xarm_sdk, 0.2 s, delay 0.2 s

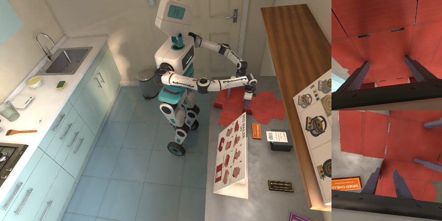R 620 -78 81, 0 6 -100, -6 100 6, 40. L 511 35 19, 2 -44 -90, 100 4 0, 108. Base. Camera 764 -1188 1279, -43 53 -73, 87 47 -17
right.set_servo_cartesian([619.7, -78.5, 80.9, 176.8, 0.5, -176.4])
right.set_gripper_position(266)
left.set_servo_cartesian([510.8, 34.5, 18.7, 179.9, 26.1, 92.1])
left.set_gripper_position(717)
base.move(0.0, 0.0, 0.0)

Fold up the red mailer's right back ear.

right.set_servo_cartesian([617.8, -35.6, 52.2, 173.7, 0.4, -176.2])
right.set_gripper_position(263)
left.set_servo_cartesian([508.9, 31.6, 4.7, 180.0, 26.0, 92.2])
base.move(0.0, 0.3, 0.0)
